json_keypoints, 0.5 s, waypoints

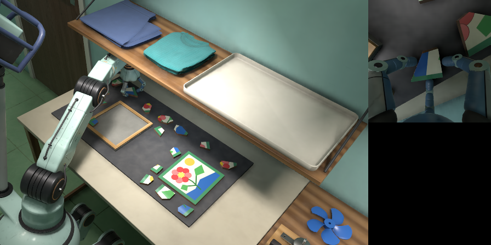R 619 253 13, 0 1 -100, 95 32 0, 56, tips 0 -36 137, 31 18 138, -32 18 137. Base. Camera -326 -835 1178, 57 44 -69, 66 -74 7
{"arm": {"points": [619.7, 252.0, 133.5, 583.0, 240.2, 13.6, 655.3, 265.0, 13.4], "thumb": [0.0, -36.2, 137.3], "index": [31.4, 17.7, 137.6], "middle": [-31.6, 18.1, 137.4]}, "base": [0.0, 0.0, 0.000]}

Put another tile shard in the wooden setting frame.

{"arm": {"points": [619.7, 251.9, 131.5, 587.8, 241.8, 11.6, 650.5, 263.3, 11.4], "thumb": [0.0, -32.1, 134.0], "index": [25.5, 14.8, 132.5], "middle": [-28.0, 15.7, 133.3]}, "base": [-0.1, -0.1, 0.000]}
